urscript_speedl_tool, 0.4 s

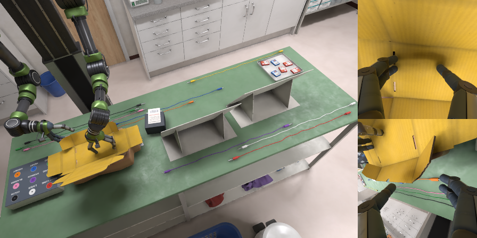R -726 937 616, 57 82 10, -80 57 -15, 90, tips 0 -54 145, 12 53 147, -12 53 147. L -502 973 535, 6 99 -11, -94 2 -35, 80, tips 0 49 145, 12 -47 147, -12 -49 146. Base. Camera 1078, -8 81 59, 100 9 0

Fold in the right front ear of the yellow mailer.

speedl(in_tool([0.049, -0.001, 0.019, 0.00, -0.05, -0.08]), a=5) # right
rq_move(73) # right
set_thumb([0.000, 0.000, 0.000]) # right
set_index([0.000, 0.000, 0.000]) # right
set_middle([0.000, 0.000, 0.000]) # right
speedl(in_tool([0.000, 0.000, 0.000, 0.00, 0.00, 0.00]), a=5) # left
rq_move(85) # left
set_thumb([0.000, 0.006, 0.001]) # left
set_index([0.000, -0.004, 0.000]) # left
set_middle([0.000, -0.005, 0.002]) # left
set_base([0.000, 0.000, 0.000])
